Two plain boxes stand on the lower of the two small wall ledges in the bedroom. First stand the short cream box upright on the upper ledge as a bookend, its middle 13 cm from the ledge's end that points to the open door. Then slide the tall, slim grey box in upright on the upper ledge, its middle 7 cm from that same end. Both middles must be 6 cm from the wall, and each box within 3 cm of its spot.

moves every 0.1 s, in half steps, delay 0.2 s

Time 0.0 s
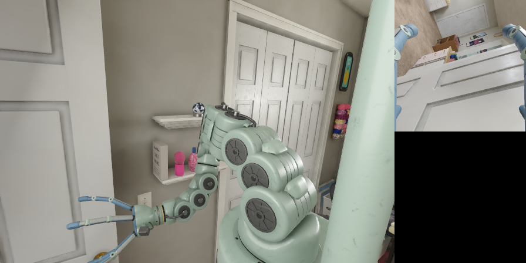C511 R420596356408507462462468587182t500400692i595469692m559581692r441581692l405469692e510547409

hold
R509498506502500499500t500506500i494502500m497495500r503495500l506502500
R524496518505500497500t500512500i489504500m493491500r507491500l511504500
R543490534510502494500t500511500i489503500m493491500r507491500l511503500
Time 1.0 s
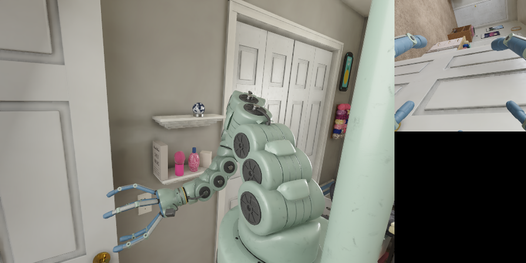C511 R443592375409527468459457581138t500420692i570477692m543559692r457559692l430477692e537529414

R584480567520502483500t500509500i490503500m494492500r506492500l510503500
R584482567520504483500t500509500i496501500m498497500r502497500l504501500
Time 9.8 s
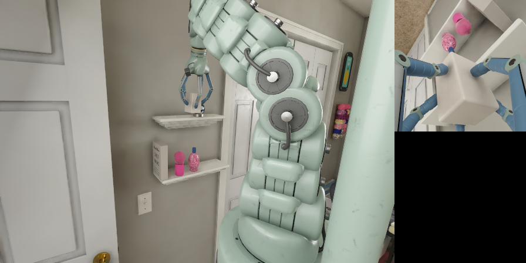C511 R492504450493588548476452585061t500462691i532490690m524533691r481526690l470490690e504449363

R465510556t500514497m490481495r509492497l511501497
R473506543m491480495r509492498l511501497e531512563
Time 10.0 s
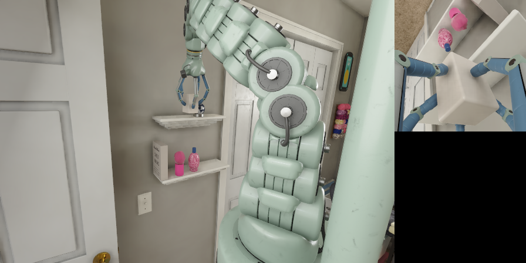C511 R488506457496587548476452584061t500462691i532490690m524533691r481526690l470490690e506451371

R477504534503500501500m491480495r509493498l511501497e524514556
R476506532503502501500m490480495r509493498l511501497e523524561
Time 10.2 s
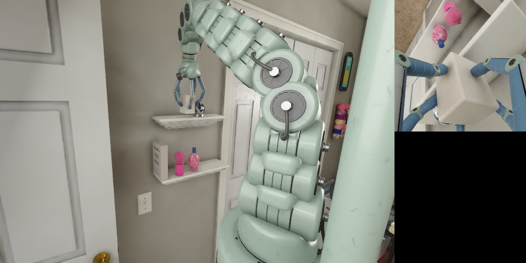C511 R484506462496587549476452584061t500463691i532490690m524533691r481526690l470490690e510453378

R476504537503502501500m491480495r509493497l511501497e516530568
R477502541503502501500m491480495r509493497l511501497
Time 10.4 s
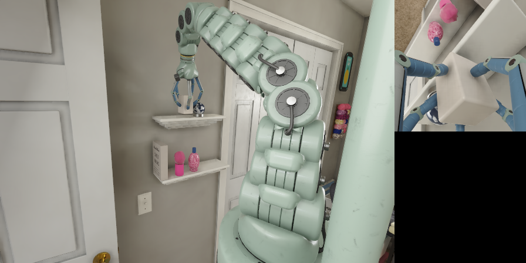C511 R482507466496587550477451584061t500463691i532490690m524533691r481526690l470490690e512455385

R476510537m491480494r509493497l511501497
R483516525m491480494r509493497l511501497e479510516
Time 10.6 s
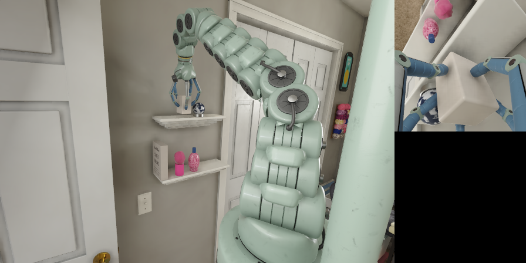C511 R480507469497587550477451584060t500463691i532490690m524533691r481526690l470490690e512459392

R491516513m491480494r509493497l511501497e482498490
R499516503m491480495r509493498l511501498e485490481
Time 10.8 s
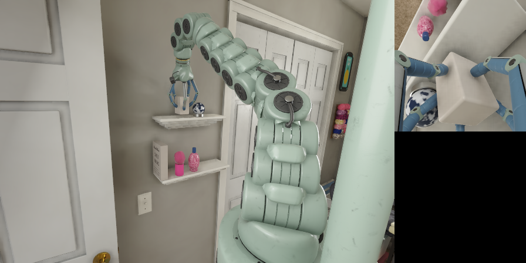C511 R478509472497587550478451584060t500463691i532490690m524533691r481526690l470490690e510460395

R498514501m491480495r509493498l510501498e489490479
Ri481506495m491480495r509493498l511501498
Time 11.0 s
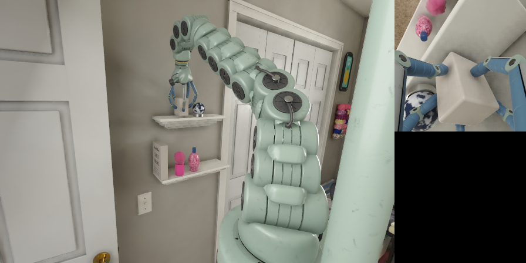C511 R477512473497587550478451584061t500463691i532490690m524533691r481526690l470490690e508460394

Ri483506495m491480495r509493497l511501497
Ri482506495m490479495r509493497l511501497
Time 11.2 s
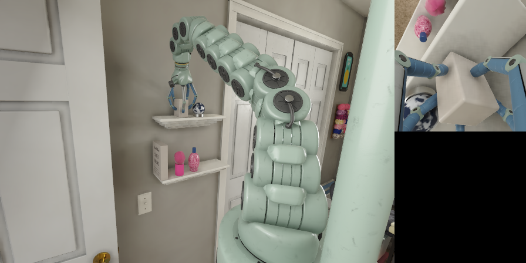C511 R478512472497586550478450584061t500463691i532490690m524533691r481526691l470490690e508459392

Rm490479495r509493497l511501497
R501502502t500508498i490503497m495488497r505496498l506500498
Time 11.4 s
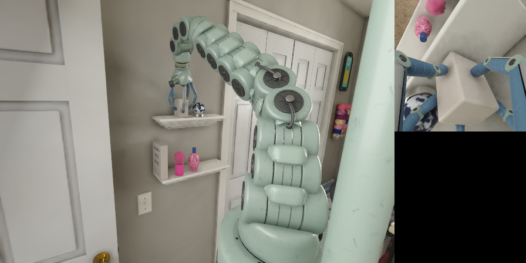C511 R478512472497586550478450584061t500463691i532490690m524533691r481526691l470490690e508459392

Rt500501500i499500500m499499500r501500500l501500500
Rt500499500i501500500m500501500r500501500l499500500
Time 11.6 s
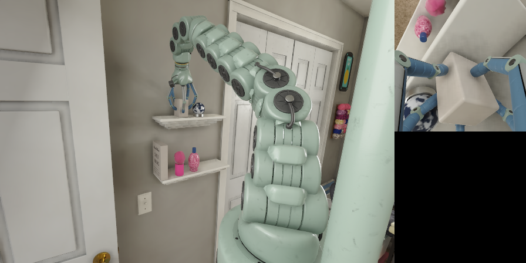C511 R478512473497586550478450584062t500462691i533489690m524533691r481526690l470490690e508459392

Rt500498500i501500500m501501500r499501500l498499500
Rt500498500i501500500m501501500r499502500l498499500
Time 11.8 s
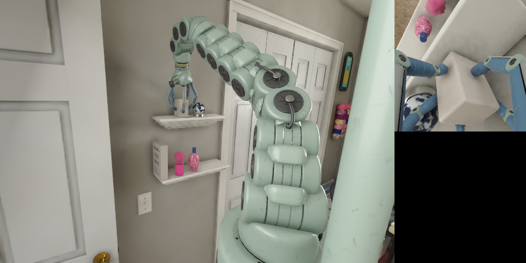C511 R478512473497586550478450584064t500461691i534489691m525535691r480527691l469490691e508459392

Rt500498500i502499500m501501500r498502500l497499500
Rt500492500i510497500m504506499r493509500l489496500
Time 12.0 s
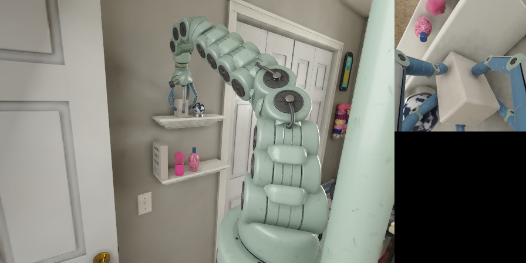C511 R478512473497586550478450584067t500460691i535489691m526536691r480528691l468489690e508459392

Rt500490501i512496501m506508500r492512501l486495501
Rm504506501
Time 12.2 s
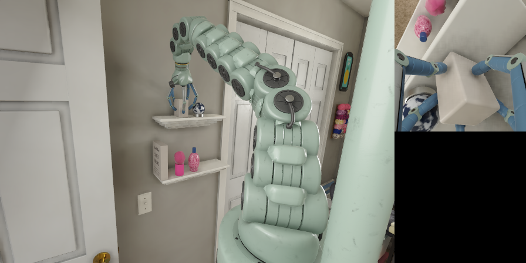C511 R478512473497586550478450584077t500455691i541487691m528539691r476533691l461487691e508459392

Rm501501500
Rm499498500l498499500
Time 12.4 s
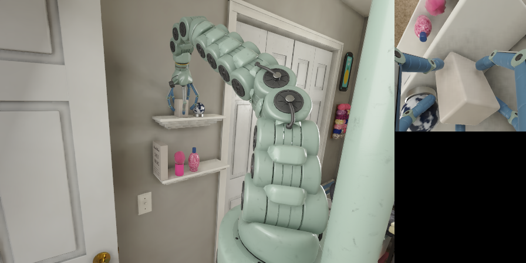C511 R478512473497586550478450584089t500450692i547485692m531542691r471540692l453485691e508459392

Ri501500500
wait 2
R499482498t500498500i502499500m501501500r499502500l498499500e499494506
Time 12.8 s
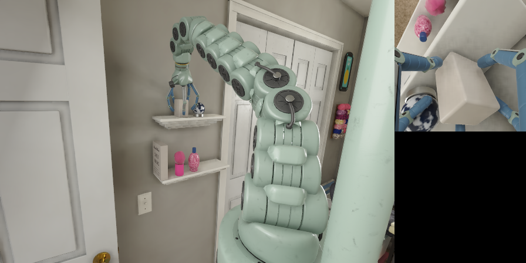C511 R478512473497586550478450584088t500450692i547485692m530541691r471540692l453485691e508459392

R499460498e501494516
R500444496t500499500e500496522
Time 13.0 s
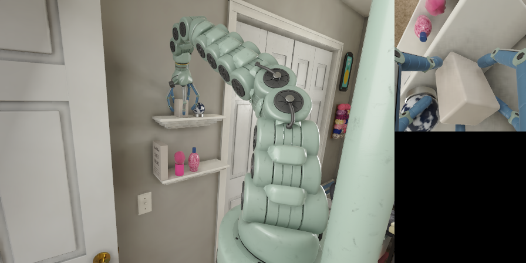C511 R478511472497586550478450584088t500449692i548485691m530541691r471540692l452484691e508458392

R508440490r499501500e497496518
R513458475e507482488
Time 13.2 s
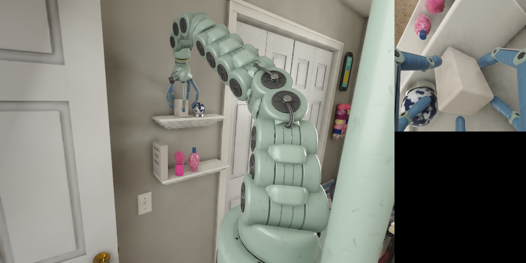C511 R478503472496586551478450584091t500448692i549484691m530542691r470541692l451484691e508458394

R520482461e514466448
R524494452e509460425
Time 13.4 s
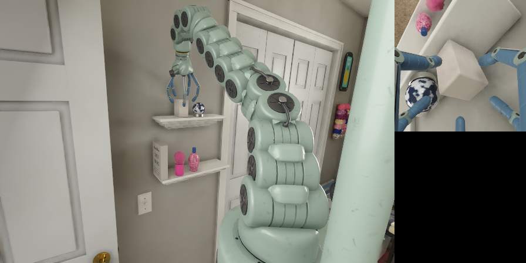C511 R479500469496586551478450584091t500448692i549484691m530542691r470542692l451484691e508456394

R522496450
R522498450
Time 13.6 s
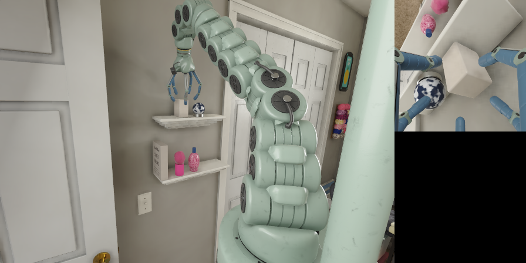C511 R481499465497586551478450584091t500448692i549484691m530542691r470542692l451484691e509452386

R528498444
R529498438
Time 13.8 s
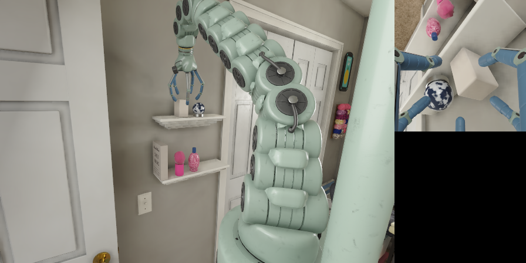C511 R485499458497586551478450584091t500448692i549484691m530542691r470542692l451484691e508448376

R529508431
R528520418499502498500
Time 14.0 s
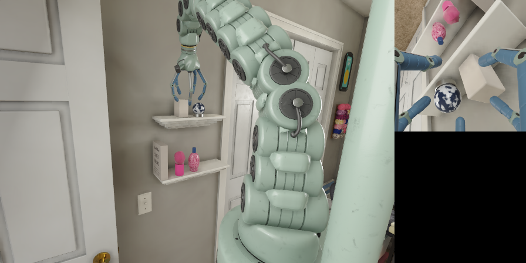C511 R488499452496586551478450583091t500448692i549484691m530542691r470542692l451484691e507445367

R516536421500496500500e480506403
R496556438502486503500e487516420
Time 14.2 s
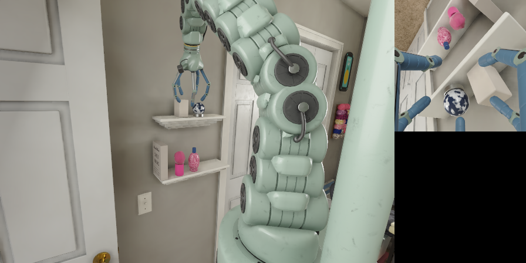C511 R490501445496586551478449583091t500448692i549484691m530542691r469542692l451484691e506443356

R482572457503480505500
R472584463504478507500
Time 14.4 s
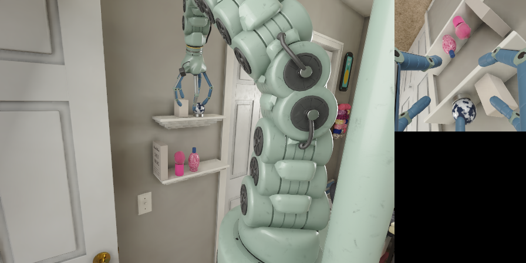C511 R489509437491585552474447581091t500448692i549484691m530542691r469542692l451484691e505445347

R464594466504478507500
R459598469506478506500
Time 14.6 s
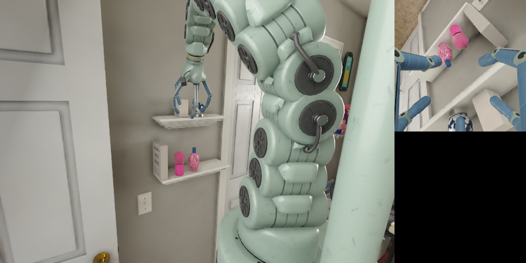C511 R487515434485584553470446578091t500448692i549484691m530542691r469542692l451484691e506447341

R457598470507478507500
R462596470505478508500
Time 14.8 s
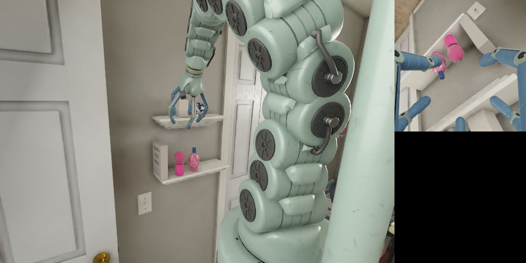C511 R482526431479582553465443574091t500448692i549484691m530542691r469542692l451484691e508449339

R463596476505478508500
R461594494503484505500
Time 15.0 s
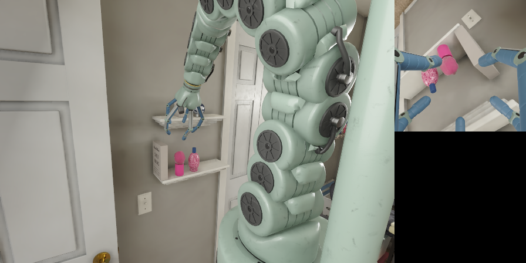C511 R477538427470580552460440569091t500448692i549484691m531542691r469542692l451484691e512451340

R464586511
R473564517
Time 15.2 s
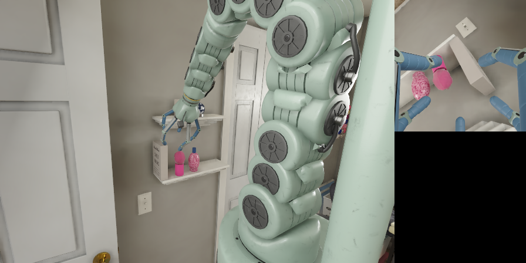C511 R473549427467579551457439566091t500448692i549484691m530542691r469542692l451484691e515453347

R481538519
R493516514
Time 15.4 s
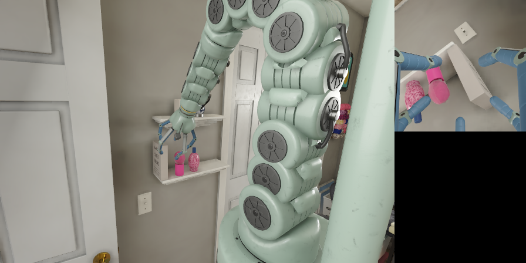C511 R470555429467579551457439567091t500448692i549484691m530542691r469542692l451484691e513455353

hold
hold
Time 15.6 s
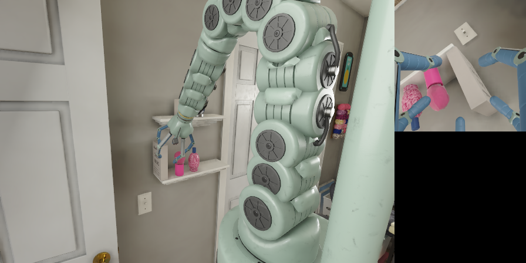C511 R470556430467579552457439566091t500448692i549484691m530542691r469542692l451484691e512457356

hold
hold
